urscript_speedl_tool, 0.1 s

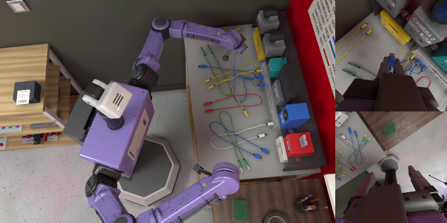R 111 1091 124, 0 100 0, -31 0 -95, 94. L 300 1361 869, 40 86 32, 65 -1 -76, 19. Base. Camera 1528, -6 93 36, 100 7 0

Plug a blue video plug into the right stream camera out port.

speedl(in_tool([0.000, 0.000, 0.000, 0.00, 0.00, 0.00]), a=5) # right
rq_move(0) # right
speedl(in_tool([0.077, 0.082, 0.049, -0.52, 0.01, 0.90]), a=5) # left
rq_move(255) # left
set_base([0.000, 0.000, 0.00])
